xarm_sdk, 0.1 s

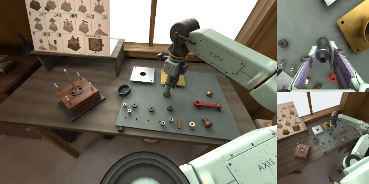R 652 -83 79, 0 0 -100, 81 -59 0, 26. Base. Camera 234 10 486, 66 9 -75, 13 -99 0
arm.set_servo_cartesian([651.7, -82.9, 78.6, -179.8, -0.1, 54.2])
arm.set_gripper_position(185)
base.move(0.0, 0.0, 0.0)

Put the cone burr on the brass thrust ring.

arm.set_servo_cartesian([643.1, -43.0, 110.0, -180.0, 0.0, 56.4])
arm.set_gripper_position(2)
base.move(0.0, 0.1, 0.0)
